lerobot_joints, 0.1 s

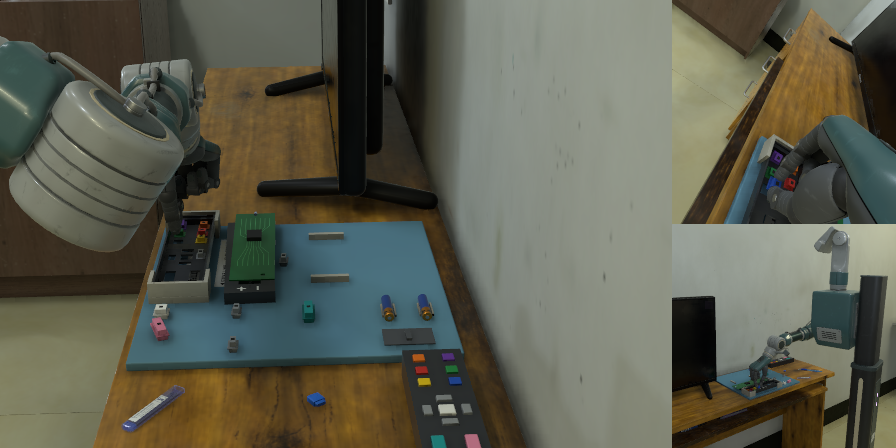R joints 52 36 -86 114 50 -45 8, 395 71 52, 2 7 -100, 31 95 7, 0, tips 15 36 124, 16 57 125, 7 44 67, -10 41 60, -21 41 55. Torso joints 627. Base. Camera 253 -1047 516, 27 88 -39, 95 -30 -1
{"j1.pos": 52.0, "j2.pos": 36.5, "j3.pos": -85.5, "j4.pos": 113.5, "j5.pos": 50.0, "j6.pos": -44.6, "j7.pos": 7.5, "grip.pos": 0, "thumb_x.pos": 15.1, "thumb_y.pos": 36.2, "thumb_z.pos": 124.1, "index_x.pos": 16.0, "index_y.pos": 57.2, "index_z.pos": 125.0, "middle_x.pos": 6.7, "middle_y.pos": 44.0, "middle_z.pos": 67.3, "ring_x.pos": -9.8, "ring_y.pos": 40.8, "ring_z.pos": 60.5, "little_x.pos": -21.4, "little_y.pos": 40.5, "little_z.pos": 54.6, "t1.pos": 626.6, "forward.pos": 0.0, "left.pos": 0.0, "turn_left.pos": 0.0}

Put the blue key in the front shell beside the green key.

{"j1.pos": 51.4, "j2.pos": 35.8, "j3.pos": -85.5, "j4.pos": 113.4, "j5.pos": 47.4, "j6.pos": -46.1, "j7.pos": 9.2, "grip.pos": 0, "thumb_x.pos": 15.4, "thumb_y.pos": 40.2, "thumb_z.pos": 123.0, "index_x.pos": 16.7, "index_y.pos": 54.8, "index_z.pos": 124.3, "middle_x.pos": 6.6, "middle_y.pos": 43.9, "middle_z.pos": 67.0, "ring_x.pos": -9.9, "ring_y.pos": 41.0, "ring_z.pos": 60.2, "little_x.pos": -21.4, "little_y.pos": 40.2, "little_z.pos": 54.9, "t1.pos": 626.6, "forward.pos": -0.1, "left.pos": 0.1, "turn_left.pos": 0.0}
